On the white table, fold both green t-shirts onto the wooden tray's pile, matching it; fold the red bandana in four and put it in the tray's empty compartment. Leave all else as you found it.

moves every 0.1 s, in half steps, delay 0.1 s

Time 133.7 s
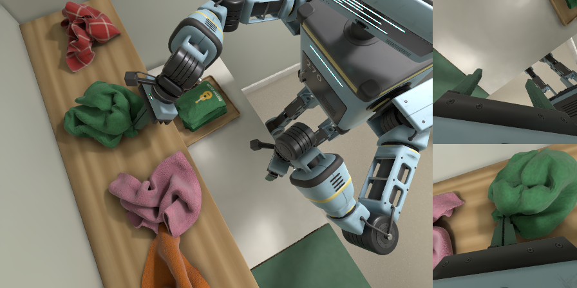C570 R451647317436571471458499591002e511630402 L551687300500600501542499591094e602662250

hold
R500490500498500499500
R501474503497500501500
R504458506
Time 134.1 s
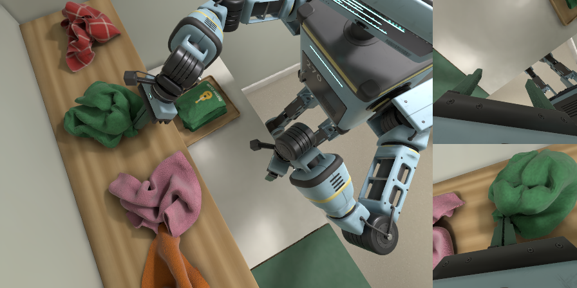C570 R451645317436571470458500591002e512630402 L551687300500600501542499591094e602662250

R506448507498498504500
R506444505
R504448506499500502500
R503458504499500502500
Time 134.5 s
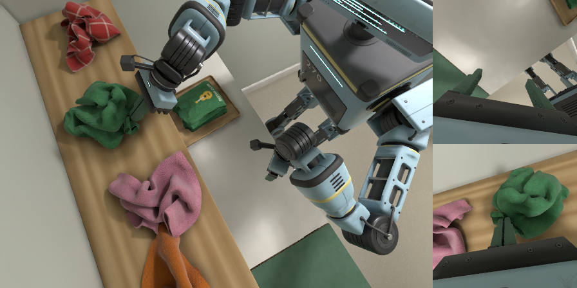C570 R452634318435569469457500590002e513625402 L551687300500600501542499591094e602662250

R503474504499500502500
R501486503
hold
hold
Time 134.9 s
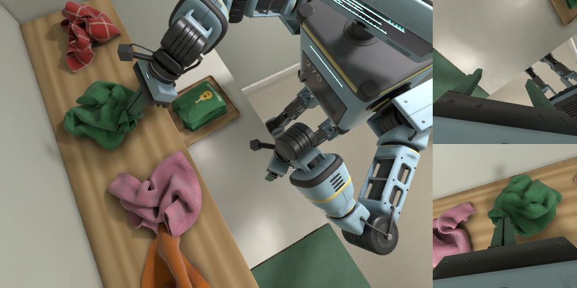C570 R452629319434568469458500591002e515622402 L551687300500600501542499591094e602662250

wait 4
R497484505496500503500
R496466509497500507500
R496448514495500511500
R499440515494500513500
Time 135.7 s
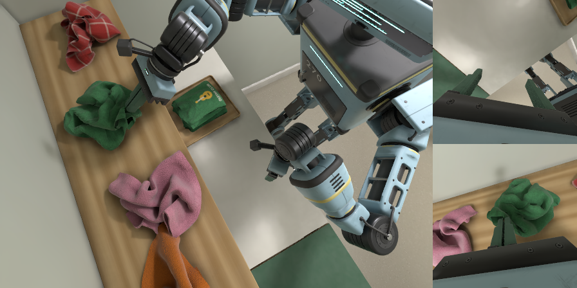C570 R452626320432566468457500590002e514621403 L551687300500600501542499591094e602662250

R504436520493500514500
R508436521493500514500
R509436522493500514500
R515438520493500514500
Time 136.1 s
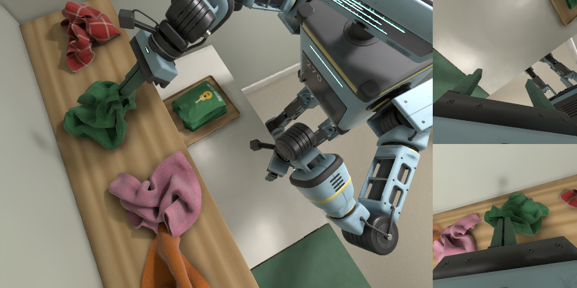C570 R453613323426558465457500590002e515616408 L551687300500600501542499591094e602662250

R524444520495500511500
R532448522495500506500
R538454522
R544460523499498497500
